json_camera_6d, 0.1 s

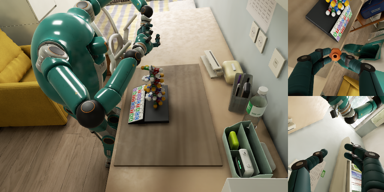R 45 -314 953, 40 -68 62, -71 -66 -26, 40, tips 0 -29 145, 12 28 147, -12 27 146. L -14 -265 1185, -13 97 19, -86 -2 -51, 20, tips 0 19 145, 12 -19 147, -12 -18 146. Base. Camera 1588, -13 -71 -69
{"right": {"position": [0.045, -0.314, 0.953], "rotation": [-0.582, 0.337, 0.741, -0.709, -0.655, -0.259], "gripper": 0.040, "thumb": [0.000, -0.029, 0.145], "index": [0.012, 0.028, 0.147], "middle": [-0.012, 0.027, 0.146]}, "left": {"position": [-0.014, -0.265, 1.185], "rotation": [0.493, 0.228, -0.840, -0.860, -0.020, -0.510], "gripper": 0.020, "thumb": [0.000, 0.019, 0.145], "index": [0.012, -0.019, 0.147], "middle": [-0.012, -0.018, 0.146]}, "base": [0.000, 0.000, 0.000]}

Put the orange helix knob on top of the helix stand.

{"right": {"position": [0.045, -0.314, 0.952], "rotation": [-0.579, 0.339, 0.742, -0.712, -0.653, -0.257], "gripper": 0.040, "thumb": [0.000, -0.030, 0.146], "index": [0.012, 0.029, 0.147], "middle": [-0.012, 0.028, 0.146]}, "left": {"position": [0.008, -0.291, 1.131], "rotation": [0.755, 0.147, -0.639, -0.611, -0.197, -0.767], "gripper": 0.005, "thumb": [0.000, 0.003, 0.139], "index": [0.012, -0.006, 0.142], "middle": [-0.012, -0.006, 0.142]}, "base": [0.000, 0.000, 0.000]}
